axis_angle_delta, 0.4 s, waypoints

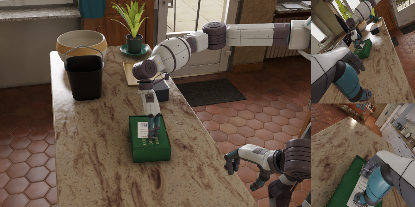R 806 -164 92, 0 0 -100, 15 99 0, 60, tips 22 17 153, 30 97 155, 6 97 154. L 639 286 199, 6 -15 -99, -37 92 -16, 60, tips 21 -18 153, 30 -98 155, 6 -98 154. Base. Camera 1143 888 938, -26 -80 -55, -96 29 3

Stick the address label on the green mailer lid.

right position: 0.0 -0.2 1.0; rotation: 0.13 0.95 0.29 0.2; gripper: 6.3; thumb: -0.1 0.1 0.0; index: 0.0 0.2 0.0; middle: 0.0 0.4 0.1
left position: 0.1 0.0 0.0; gripper: 6.0; thumb: 0.0 0.0 0.0; index: 0.0 0.0 0.0; middle: 0.0 0.0 0.0
base: 0.0 0.0 0.0
